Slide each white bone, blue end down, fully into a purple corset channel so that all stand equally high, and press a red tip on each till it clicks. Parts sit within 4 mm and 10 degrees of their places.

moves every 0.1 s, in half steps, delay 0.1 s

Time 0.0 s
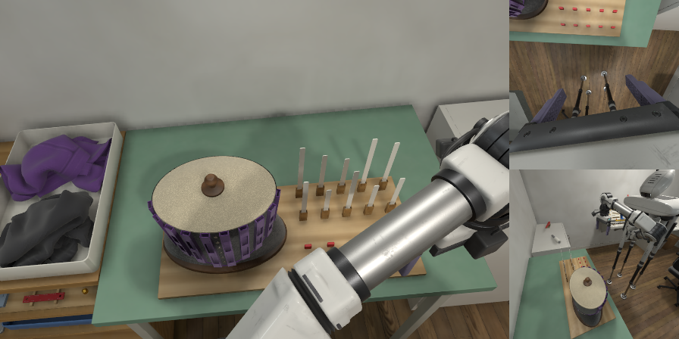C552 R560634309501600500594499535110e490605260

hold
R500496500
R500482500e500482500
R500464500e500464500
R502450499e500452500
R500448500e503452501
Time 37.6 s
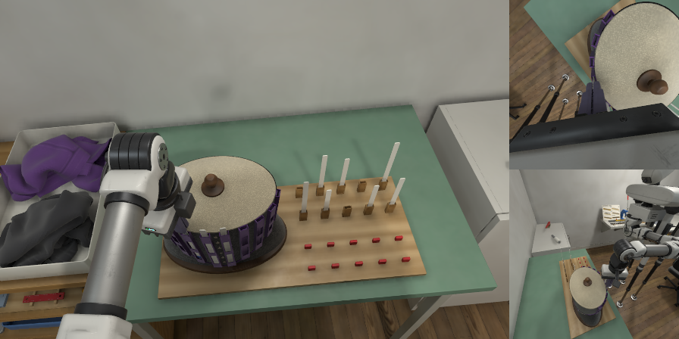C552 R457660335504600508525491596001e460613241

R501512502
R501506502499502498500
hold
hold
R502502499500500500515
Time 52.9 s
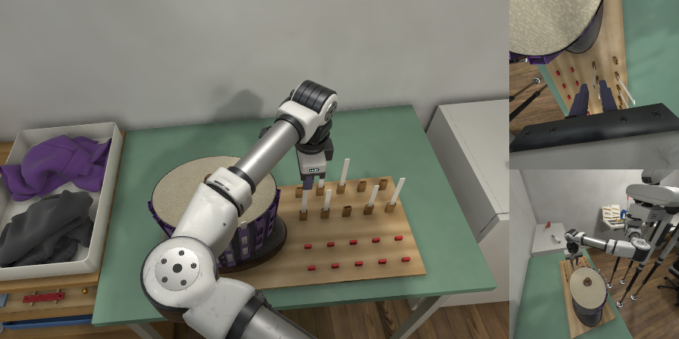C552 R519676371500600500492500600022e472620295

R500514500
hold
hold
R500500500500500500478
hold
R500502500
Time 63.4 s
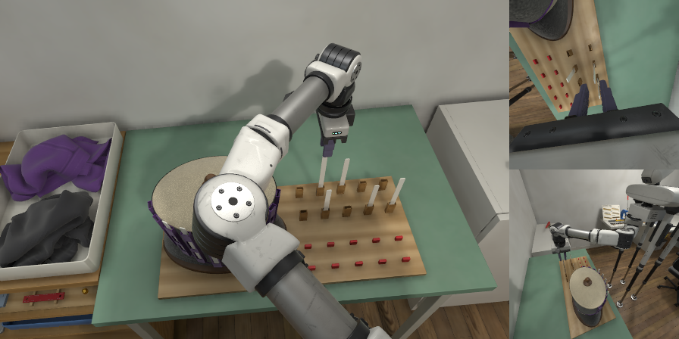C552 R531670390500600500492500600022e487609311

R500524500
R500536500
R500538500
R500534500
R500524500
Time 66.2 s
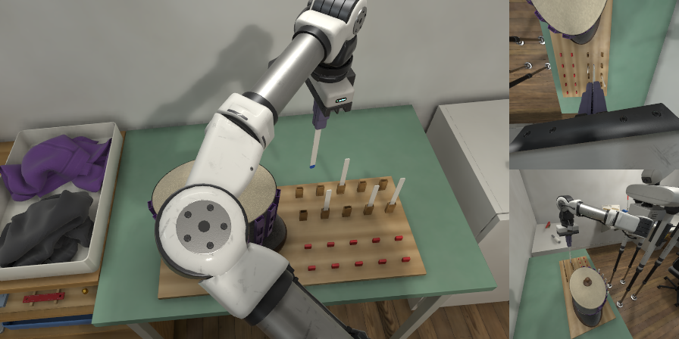C552 R522634375497600503468496595001e481592295

R440460408503474503500
R437474405501474502500
R437488405501476502500e460512404
R438496409501476502500e459532411
R448500422501480502500e468530424
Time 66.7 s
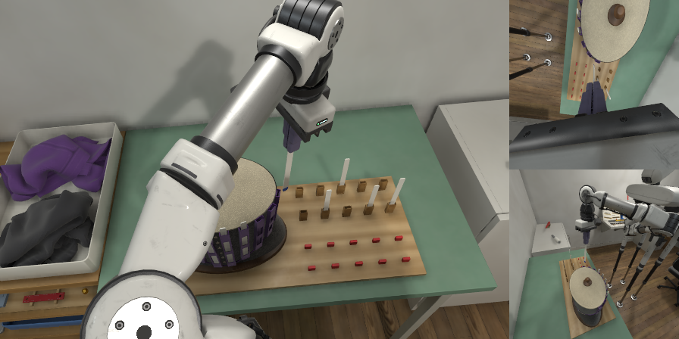C552 R507624351494600505448492585001e471588270

R461502443501486502500
R478508468
R490512487500498500500
hold
hold
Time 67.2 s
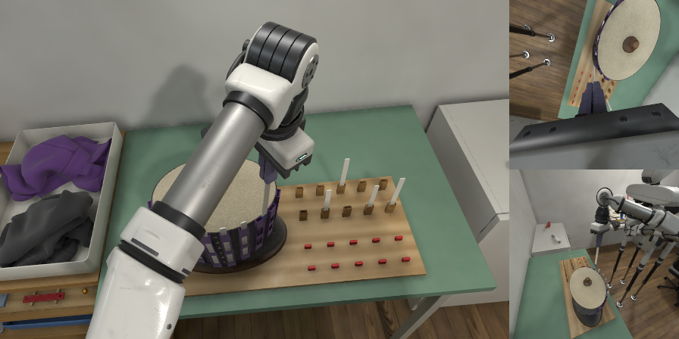C552 R499625338492600506439490579001e467592257

hold
hold
hold
R492506508
R488510514499498498500
R489518515
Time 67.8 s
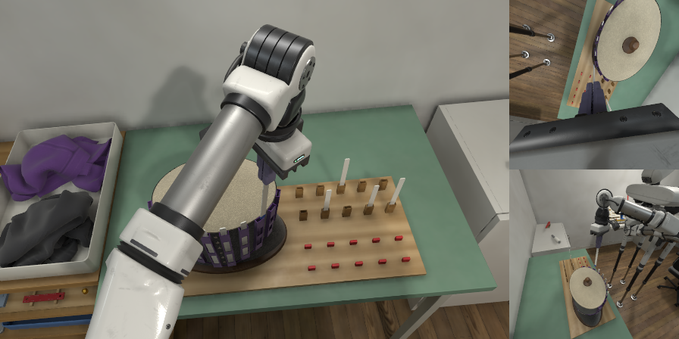C552 R498626339492600506439491579001e466593257

R493524509
R495524504
R498522501
R498514501
hold
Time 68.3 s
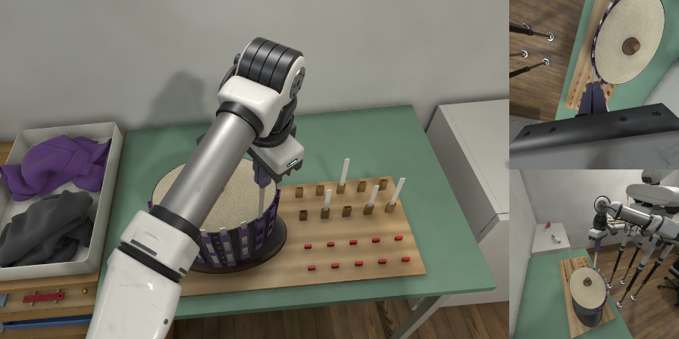C552 R496632341493600505438491578001e465595258

hold
hold
R500520500
R499542503
R495566504
R495576504
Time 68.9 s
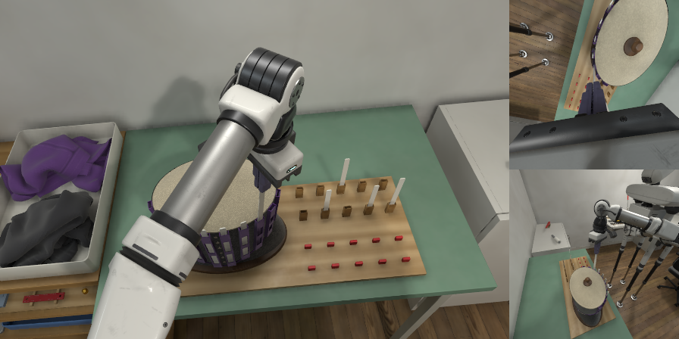C552 R496636341493600505438491578001e464598258

R494582502
R494582502
R495580504
R497572503
R498552501
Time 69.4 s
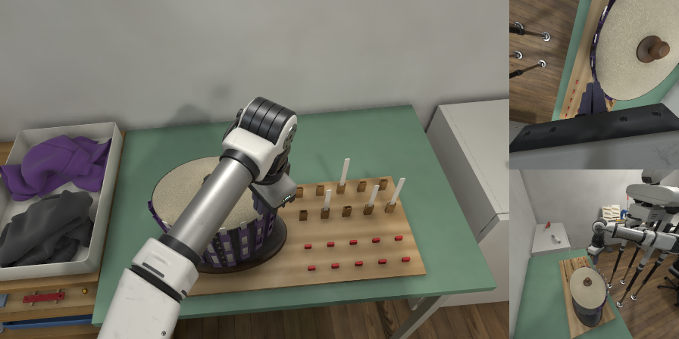C552 R494656342492600506438491578001e462607258

R500532500
hold
R501504497
hold
hold
R502502499497502499515
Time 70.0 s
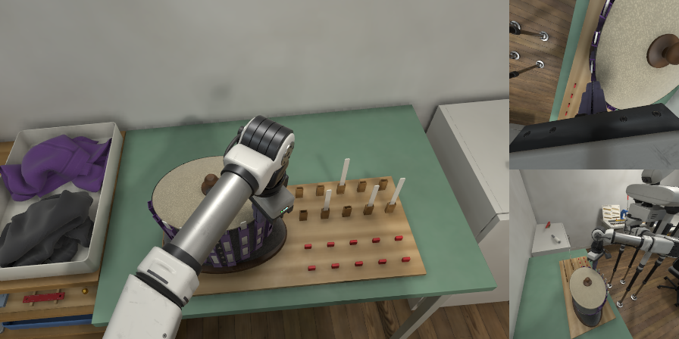C552 R494664343492600506438491578001e461611258

R502500499
R501500497499500498500
hold
R500498500
hold
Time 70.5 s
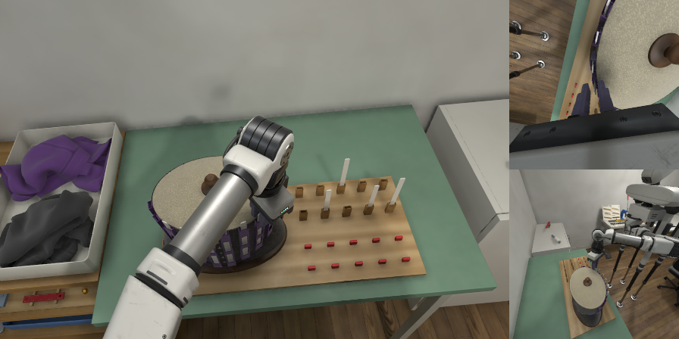C552 R494664342493600505438491578016e461611257

hold
hold
R502478499500500500506
R508458503500502500500
R532450526498508501500
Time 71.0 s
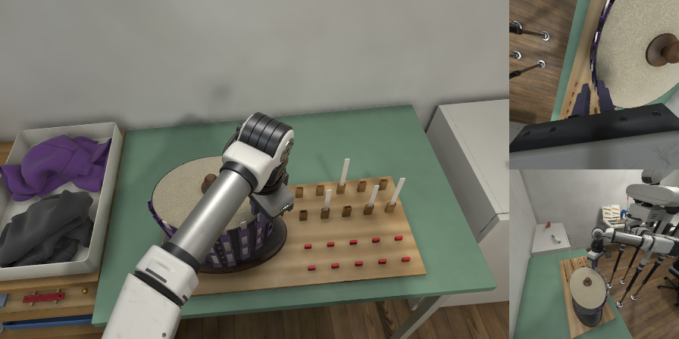C552 R494661343493600505438492578016e461610258

R556460550497514499500
R572478568497518499500
R576492574497520499500
R579498575499520498500
R579500575499522498500
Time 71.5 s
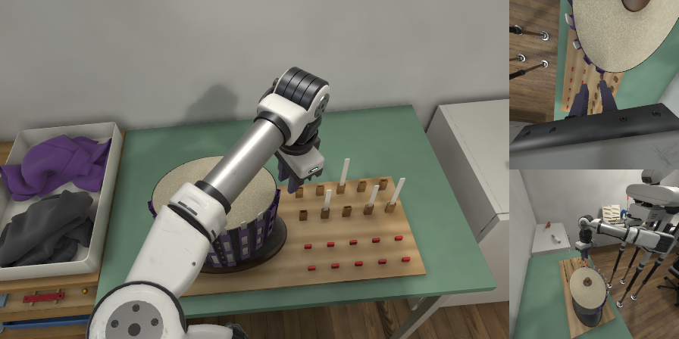C552 R510654357494600504450494586022e466605276

R579502575499522498500
R579504575497522497500
R579508575497522497500
R579516575499524498500
R576528572499526498500
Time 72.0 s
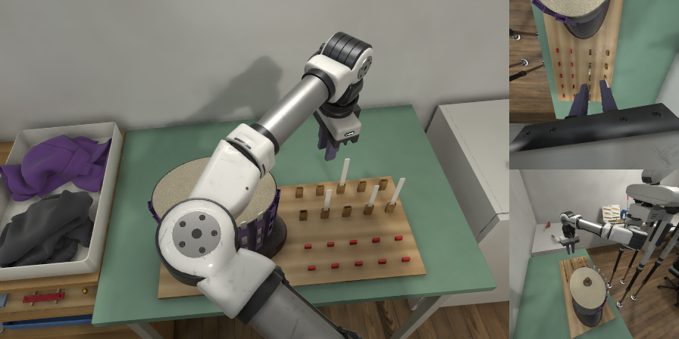C552 R530655377497600502468498595022e479606300

R569544567498526496500
R555564553498526496500
R537576537499524498500
R518568518499518498500
R507550506
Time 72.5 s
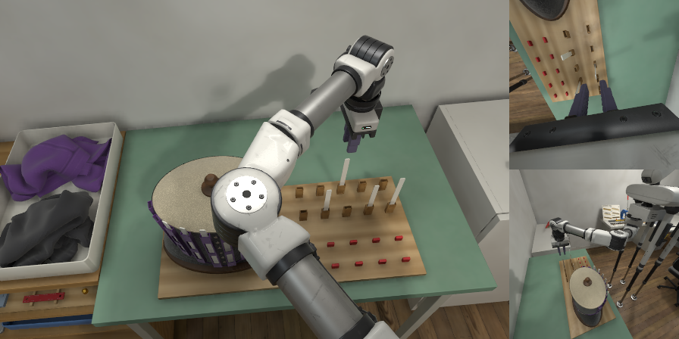C552 R544669391500600500490500599022e492614317

R500530500
R500516500
R500506500500500500500
hold
hold
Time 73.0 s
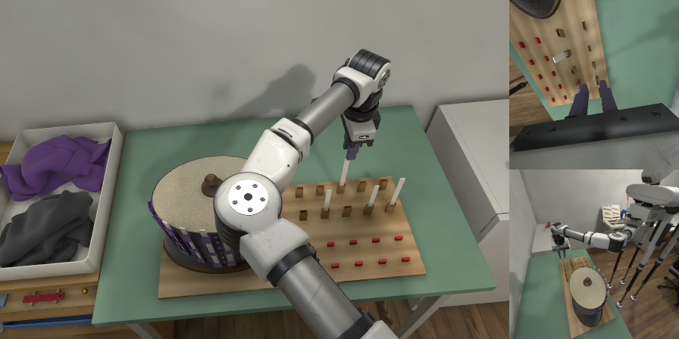C552 R545675391500600500492500600022e492618318

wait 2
R500512500
R500526500
R500536500
R500538500
R500532500
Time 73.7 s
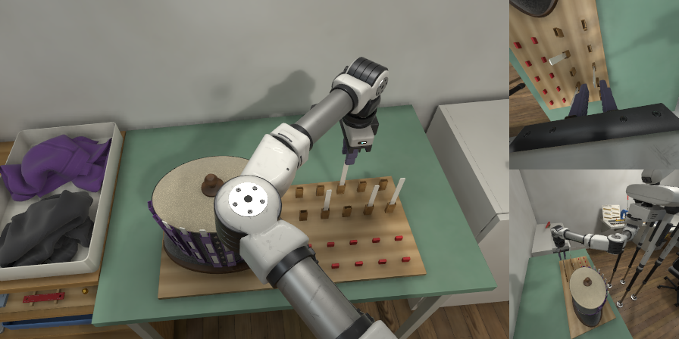C552 R545680391500600500492500600022e492620318

R500526500
R500514500
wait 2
R500498500500500500478
R500500500
hold
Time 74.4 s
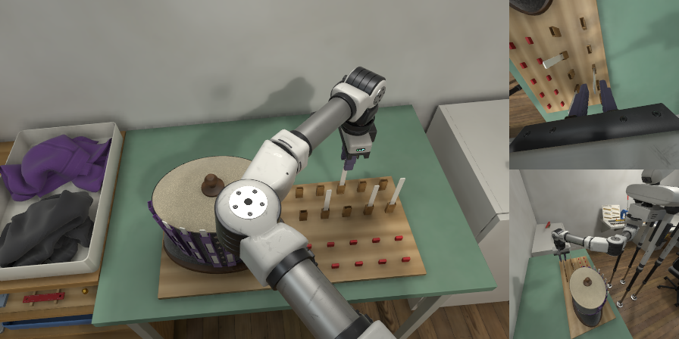C552 R545685391500600500492500600022e492622318

hold
hold
hold
hold
hold
R500478500
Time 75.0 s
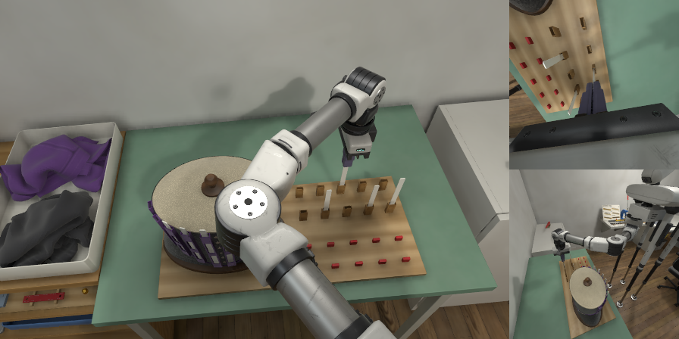C552 R545685391500600500492500600001e492622318

R498450501
R496420500500502500500
R490404496500504500500
R468402485500508500500
R444412476502514499500
